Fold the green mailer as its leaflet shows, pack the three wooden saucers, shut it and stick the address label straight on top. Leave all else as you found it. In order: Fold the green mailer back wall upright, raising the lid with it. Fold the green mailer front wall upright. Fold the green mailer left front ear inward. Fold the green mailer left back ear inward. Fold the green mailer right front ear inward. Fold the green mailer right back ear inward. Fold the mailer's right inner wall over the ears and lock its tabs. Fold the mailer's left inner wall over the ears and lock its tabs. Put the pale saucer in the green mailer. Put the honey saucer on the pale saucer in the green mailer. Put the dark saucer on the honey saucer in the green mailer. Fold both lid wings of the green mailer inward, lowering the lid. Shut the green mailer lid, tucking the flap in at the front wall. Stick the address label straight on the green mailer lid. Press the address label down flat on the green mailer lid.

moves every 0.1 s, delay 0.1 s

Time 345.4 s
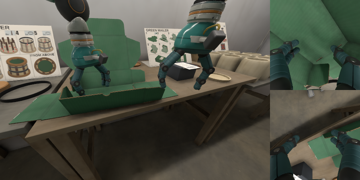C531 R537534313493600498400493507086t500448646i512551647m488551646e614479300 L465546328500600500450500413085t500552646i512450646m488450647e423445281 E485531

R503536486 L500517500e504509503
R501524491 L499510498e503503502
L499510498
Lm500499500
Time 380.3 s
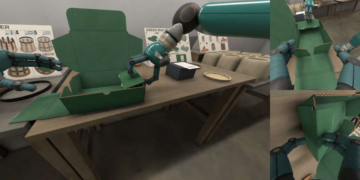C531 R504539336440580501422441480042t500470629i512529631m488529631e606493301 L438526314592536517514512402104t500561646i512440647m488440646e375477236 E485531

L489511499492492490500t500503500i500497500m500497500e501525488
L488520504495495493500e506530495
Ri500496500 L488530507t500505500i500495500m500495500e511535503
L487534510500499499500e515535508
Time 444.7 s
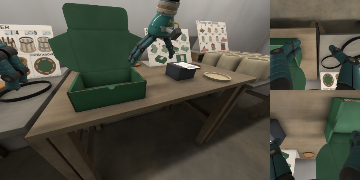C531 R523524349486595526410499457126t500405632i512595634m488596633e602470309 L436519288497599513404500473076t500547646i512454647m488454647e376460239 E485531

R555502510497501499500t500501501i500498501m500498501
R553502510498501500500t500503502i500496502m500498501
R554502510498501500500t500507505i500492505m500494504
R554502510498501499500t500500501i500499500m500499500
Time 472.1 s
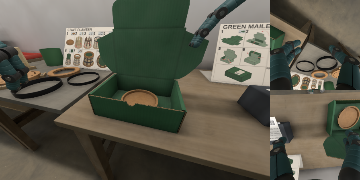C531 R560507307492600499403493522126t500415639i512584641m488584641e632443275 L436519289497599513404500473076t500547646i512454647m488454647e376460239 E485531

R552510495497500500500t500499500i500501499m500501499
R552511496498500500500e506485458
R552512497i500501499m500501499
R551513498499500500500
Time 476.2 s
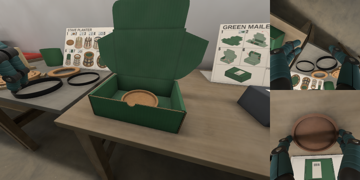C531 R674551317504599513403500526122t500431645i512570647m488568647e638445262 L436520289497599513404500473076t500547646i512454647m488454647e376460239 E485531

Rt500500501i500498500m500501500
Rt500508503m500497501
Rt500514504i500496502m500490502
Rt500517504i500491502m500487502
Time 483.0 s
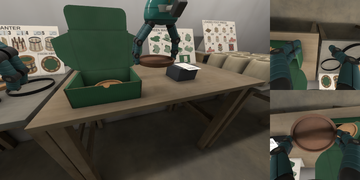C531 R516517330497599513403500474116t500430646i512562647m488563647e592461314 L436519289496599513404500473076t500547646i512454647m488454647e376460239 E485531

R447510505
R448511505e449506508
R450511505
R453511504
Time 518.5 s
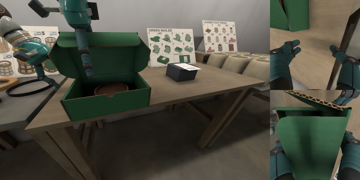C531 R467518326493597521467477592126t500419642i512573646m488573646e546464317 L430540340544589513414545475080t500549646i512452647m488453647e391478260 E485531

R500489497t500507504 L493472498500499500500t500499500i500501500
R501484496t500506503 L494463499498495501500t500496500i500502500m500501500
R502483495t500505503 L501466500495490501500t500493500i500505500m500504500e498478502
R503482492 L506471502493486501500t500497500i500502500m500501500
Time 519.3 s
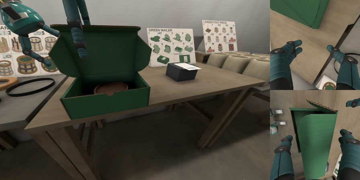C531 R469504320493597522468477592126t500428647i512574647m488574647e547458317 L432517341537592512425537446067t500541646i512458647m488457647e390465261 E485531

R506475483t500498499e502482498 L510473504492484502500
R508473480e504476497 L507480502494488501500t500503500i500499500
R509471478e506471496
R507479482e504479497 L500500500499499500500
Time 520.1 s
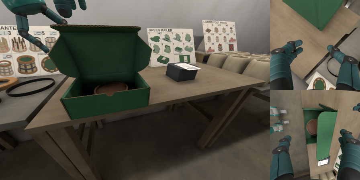C531 R473489309493597521468477592126t500425645i512574647m488574647e549444315 L435507342533594509437529428067t500542646i512459647m488458647e395458265 E485531

hold
hold
R500500499
R500500498
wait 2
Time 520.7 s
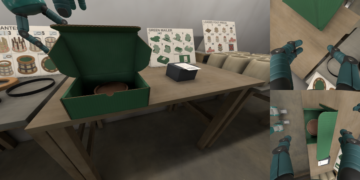C531 R473489309493597521468478592126t500425645i512574647m488574647e549444315 L435507342533594509437529428067t500542646i512459647m488458647e395458265 E485531

R501501498t500501500i500499500m500499500
R510503485500502500500t500503501i500498501m500498501
R519504470501503500500t500508503i500494502m500494502
R524504462501503500500t500502501i500499501m500498501e512485498 L501500499
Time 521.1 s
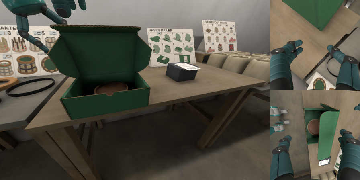C531 R475489306493597521469478592126t500426646i512573647m488573647e550444315 L435507342533594509437529428067t500542646i512459647m488458647e395458265 E485531

R525505462501503500500t500509503i500493502m500493502e512481497
R524506463500503500500t500499498i500500498m500500498 L500500500
R523509464499503500500t500500498i500498498m500498498
R517519474t500499497m500500498
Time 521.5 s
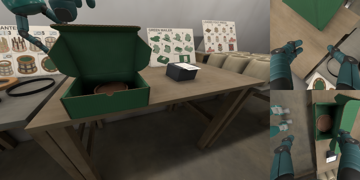C531 R486491290494597523473476593118t500433648i512568649m488568648e554439315 L435507342533594509437529428067t500542646i512459647m488458647e394458265 E485531

R510533485500501500500t500502499i500497499m500497499
R504545494500501500500t500504500i500496500m500496500
R501552499t500507502i500494502m500493502
R500555501t500502500i500497500m500497500
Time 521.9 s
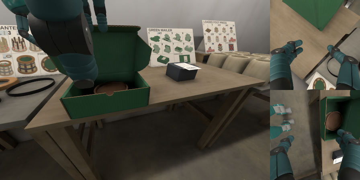C531 R491504282494597523475476594116t500433646i512566647m488565646e552444316 L435507342533594509437529428067t500542646i512459647m488458647e394458265 E485531

R499555501t500502500i500496500m500496500
R500554502t500501499i500498499
R500553502t500502499i500497499m500497499e498533501
R499546506t500503500m500498500e500527499
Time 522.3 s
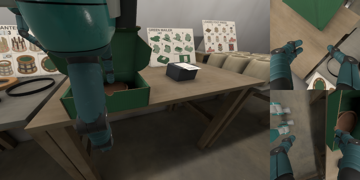C531 R491525282494597523475477594108t500437646i512561647m488561647e550461318 L435507342533594509437529428067t500542646i512459647m488458647e395458265 E485531

R497536510i500498500m500498500e503521499
R496522516t500510501i500492501m500492501
R496512519t500501500i500498500m500498500
R495504522t500506501i500494501m500495501
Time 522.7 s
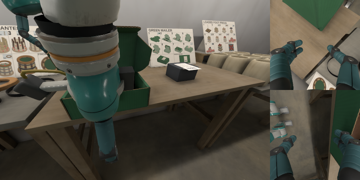C531 R490543285494597523475476594102t500439646i512559647m488558647e551470318 L435507342533594510437529428067t500542646i512459647m488458647e395458265 E485531

R495501522t500496499i500503499m500504499
R494500523i500505499
R494500523i500507499m500506499
R494500522m500505499
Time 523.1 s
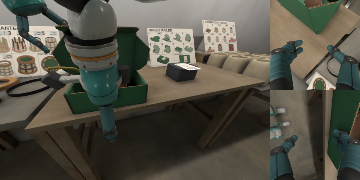C531 R487545296494597523475476594097t500442646i512555647m488555647e554470318 L435507342533594509437529428067t500542646i512459647m488458647e395458265 E485531

R496498519i500504500m500504500
R500491503m500502500e501491501
R507482489500499500500t500502500i500501500m500500501
R521480494499496501500t500506501i500496501m500495501
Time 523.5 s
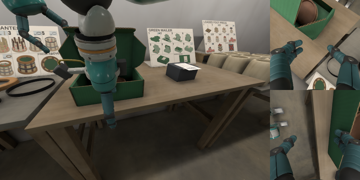C531 R486543302494597523475476594103t500440645i512560647m488560646e556468318 L435507342533594509437529428067t500542646i512459647m488458647e395458265 E485531

R534481510499492501500t500513501i500491501m500490501
R542483519498489501500t500502500i500496500m500496500
R544483522498489502500t500500499i500497499m500497499e564480490
R544483522498489502500t500497499i500498499m500499499e564479484
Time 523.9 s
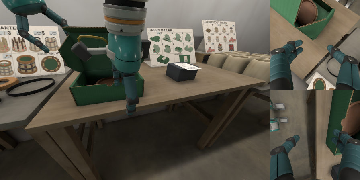C531 R498535304490597521466477591088t500449646i512554647m488553647e572461318 L435507342533594509437529428067t500542646i512459647m488458647e394458265 E485531

R544483522498489501500i500496500m500497500e562481478
R543483522498489501500t500503500i500496500m500497500e557484474
R543483523498488502500t500505500i500495500m500495500e552485470
R539484524498487502500t500503500i500497500m500497500e545486470
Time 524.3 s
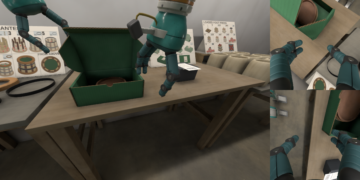C531 R515529313485597517454478586089t500446645i512552647m488552647e599453310 L435507342533594510437529428067t500542646i512459647m488458647e395458265 E485531

R532482528499487502500t500505500i500496500m500496500
R519483534498486502500t500515500i500488500m500488500
R508485540497484501500t500503500i500497500m500497500
R498484545498482502500t500498500i500499500m500499500
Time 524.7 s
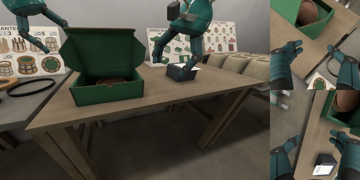C531 R530521327478597510437478575076t500453645i512546647m488546647e613449300 L435508342533594509437529428067t500542646i512459647m488458647e395458265 E485531

R493484547498482502500t500503500i500497500m500497500
R492484547498482502500t500499500i500501500m500501500
R491484547499482502500t500502500i500499500m500499500
R489485545499482502500m500501500
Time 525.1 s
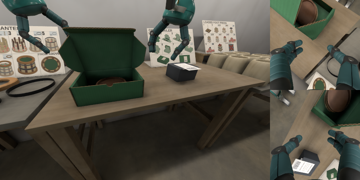C531 R528514346474596501421478557068t500457646i512542647m488542647e606451305 L435508342533594509437529428067t500542646i512459647m488458647e395458265 E485531

R485488539499483503500i500499500m500499500e462504520
R475493527501485503500
R467498516502488503500t500501500
R461501509502489504500t500504500i500497500m500497500
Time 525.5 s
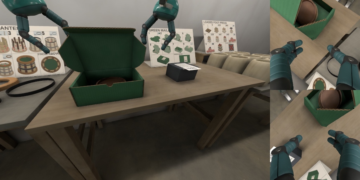C531 R521509362471595492410475536069t500456646i512543647m488542647e591453313 L435508342533594509437529428067t500542646i512459647m488458647e395458265 E485531

R462503505502490504500t500501500i500499500m500499500
R475502502502494502500
R491500501m500501500
hold
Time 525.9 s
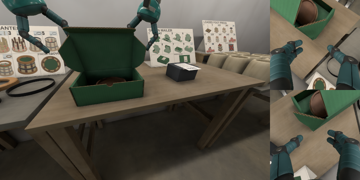C531 R507509364468594490407471523066t500458646i512541647m488541647e578456317 L435508342533594509437529428067t500542646i512459647m488458647e395458265 E485531

hold
hold
hold
R496502494499502500500 L508502500500498500500
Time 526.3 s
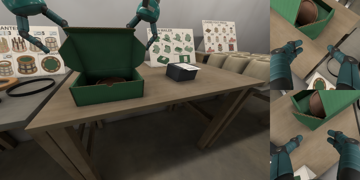C531 R506509364468594491407470523067t500458646i512541647m488541647e578456317 L435507342533594509437529428067t500542646i512459647m488458647e395458265 E485531

R492503488499504500500 L516504501499497500500
R490503485499505500500 L520505501498497500500
R490503486499505500500e503496499 L520504502498497499500
R494502491 L520504501499497499500
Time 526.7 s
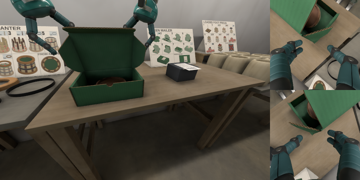C531 R502510360467594491409471529067t500458646i512541647m488541647e579456317 L441509342533594509440528425067t500542646i512459647m488458647e396459266 E485531

R497500497499501500500 L518504501499497500500
R497501497498502500500 L515504500499497500500
R495503495498505500500 L511502499499497499500
R494503494498508499500 L507502498498495499500e501497501
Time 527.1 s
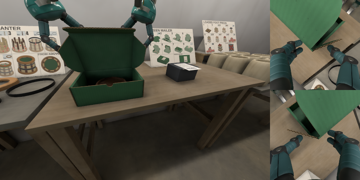C531 R501511357467594491410472533067t500458646i512541647m488541647e579455317 L448511343533594509444527422067t500542646i512459647m488458647e399459269 E485531

R494503495497510499500 L506502499498494499500
R493502495496510499500 L507502500498494499500
R492503496496509500500 L508502500498494499500
R491502496498506500500 L509501501498495500500
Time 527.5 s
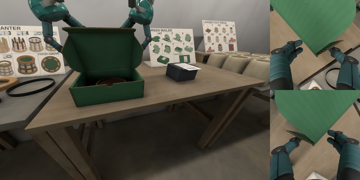C531 R498512355467594491415475546069t500456645i512541647m488541647e579455317 L451511342533594509451525417068t500544646i512459647m488458647e400459269 E485531

R491501497499504500500t500502500 L507501501499497500500
L504500501t500498500
R497501499500501500500t500503500
Rt500504500
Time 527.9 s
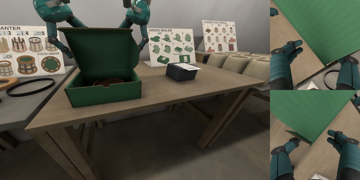C531 R496512354467594491417476551069t500455645i512541647m488541647e577455317 L453512342533594509454524415068t500544646i512459647m488458647e401459270 E485531

Lt500497500
Rt500504500
R498500500t500504500
R498499502t500505500 L500499502t500497499
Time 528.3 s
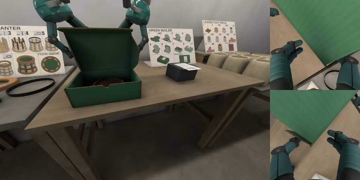C531 R496513354468594491417476551069t500456645i512541647m488541647e577455317 L453512342533594509454524415068t500544646i512459647m488458647e401459270 E485531

R497499504 L500499504
R497499505 L500498505t500497499
R498498504 L499498505t500497500
R497498502
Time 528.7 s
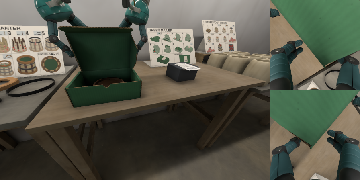C531 R495512355467594491417476551067t500458645i512541647m488541647e576455317 L453511344533594509454524415067t500543645i512459647m488458647e402459271 E485531

R495500499
R494500497
R494500497
R495500498t500502500
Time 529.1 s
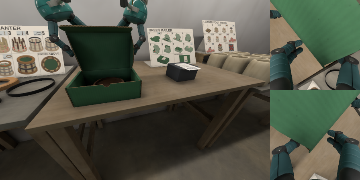C531 R493512355467594491417476551066t500458646i512541647m488541647e574455318 L453511344533594509454524415067t500543645i512459647m488458647e402459271 E485531

R496500499
R497500499
hold
Rt500501500 Lt500497501
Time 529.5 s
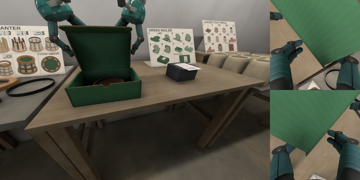C531 R492512355467594491417476551066t500458646i512541647m488541647e573455318 L453511344533594509454524415067t500543645i512459647m488458647e402459271 E485531

hold
R500500499
R503501494501498501500 L501502494502503500500t500498500
R506504489504496502500e517496497 L502504488504506500500
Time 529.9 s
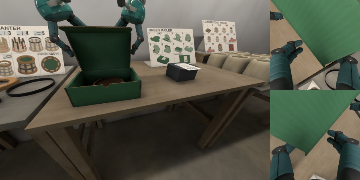C531 R492512354467594491417476550067t500457646i512541647m488541647e573455318 L453511344533594509453524415066t500542646i512459647m488458647e402458271 E485531

R506507486506494504500 L503507484507507499500
R504509484508492507500 L504509483510508497500
R504512483509491510500 L503511483513509496500
R504513484510491511500 L502513483515510496500t500499499
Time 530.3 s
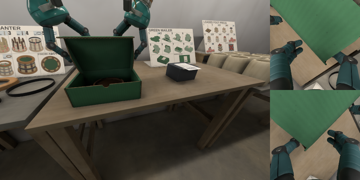C531 R494515348460592497415464539067t500457646i512541647m488541647e582455316 L454514338536592516445536425066t500542646i512459647m488458647e395461265 E485531

R504514485510490510500 L502514484514510496500
R503515486510490509500t500501500 L502514486513510497500e483509480
R503513489508491507500 L502513489510509497500e487507484
R502511493506493505500 L501511492507507498500
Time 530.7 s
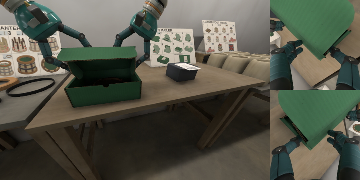C531 R495521342448585503417448520067t500458646i512541647m488541647e594460313 L456520331544585529437552443067t500543645i512459647m488458647e386465256 E485531

R501507496503496503500 L500507496
L500501499501501499500t500499500
L500500500
L500500500500500500500
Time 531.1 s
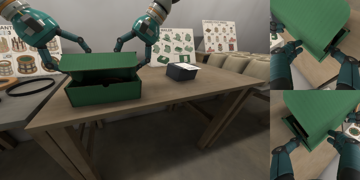C531 R496522341444583504418444514067t500458646i512541647m488541647e597462311 L456522330547583530435556448067t500543645i512459647m488458647e384467252 E485531

hold
hold
R508499502t500501500 L494500499
R517497504500501500500t500501500 L488500498t500498501
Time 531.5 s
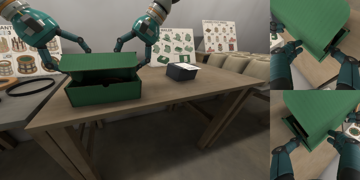C531 R496522341444583504418444514067t500458646i512542647m488541647e597462311 L456522330547583530435556448067t500543645i512459647m488458647e384467252 E485531

R519491503499505499500t500500499 L485500497
R515484500498509498500t500499500i500501500 L486500496t500500501
R511476499498513496500 L490500498t500501500
R508472498497516495500e502476496 L497501499
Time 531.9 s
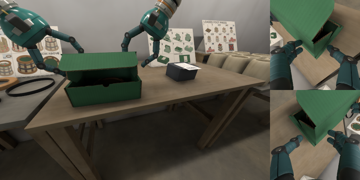C531 R503518342447584507419446522067t500458645i512542647m488541647e603459309 L450522328547583530435556448066t500542646i512459647m488458647e381467249 E485531

R507471497497518495500
R506473496497518495500
R500479493497517495500
R493484490497517495500t500499500m500501500
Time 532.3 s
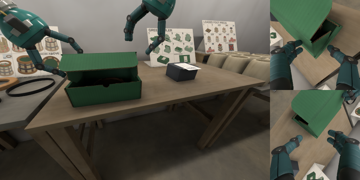C531 R506506340456588516424454545068t500457645i512542647m488541647e603450307 L450522328547583530435556448067t500542646i512459647m488458647e381467248 E485531

R484491486496518495500
R478497484496518495500
R475500483497518495500
R474500482497518495500e462488511
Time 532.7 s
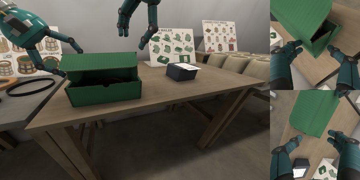C531 R499503334468592521435462566069t500456645i512542647m488542647e594445310 L450522328547583530435556448067t500542646i512459647m488458647e381467248 E485531

R474500482497517495500
R474500483497517495500
R474501482497518495500
R474502483497517496500
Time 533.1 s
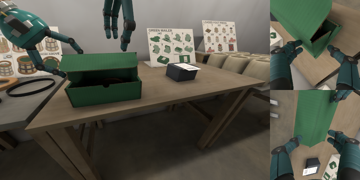C531 R489503327481595523451470582069t500456645i512542647m488542647e577442315 L450522328547583530435556448067t500542646i512458647m488458647e381467248 E485531

R475507486497515496500
R476512490497512497500
R477516493498510497500
R479519496498509498500
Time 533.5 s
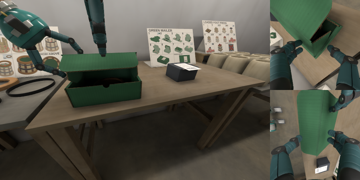C531 R480506321490597523466475591069t500456645i512542647m488542647e560441316 L450522328547583530435556448067t500542646i512458647m488458647e381467248 E485531

R485517500499505499500e479505499
R493514503500502500500e490504500 L498499500
R498507503 L489493500500501500500
R499502501500500500500 L479488501500504501500t500502500i500498500m500498500
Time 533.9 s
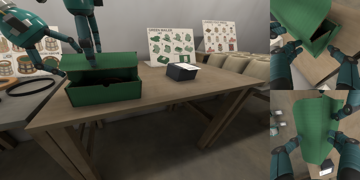C531 R473514321495597522474478594069t500456645i512542647m488542647e550444316 L449521328547583530435555448067t500542646i512458647m488458647e381467248 E485531

R499499500 L472492503500509503500
L471502504500514504500t500503500i500497500m500497500
L470507506500517505500
L470509506499518506500t500503500i500497500m500497500
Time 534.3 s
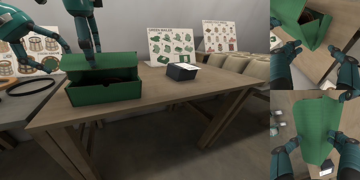C531 R473513321495597522474478594069t500456645i512542647m488542647e550444316 L439519329547585525427553457070t500544646i512457647m488457647e380466247 E485531

L474510506499517506500
L479513507500515505500t500504500i500496500m500496500e510503514
L491520509500510503500e510506513
L502525510500504502500
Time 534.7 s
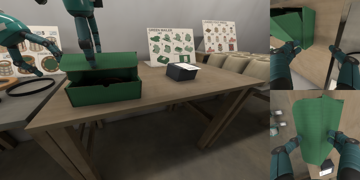C531 R473514321495597522474478594069t500456645i512542647m488542647e550444315 L427525332545589512414546478077t500548646i512453647m488453647e383469252 E485531

L505520506
R500499500
L500500500
hold
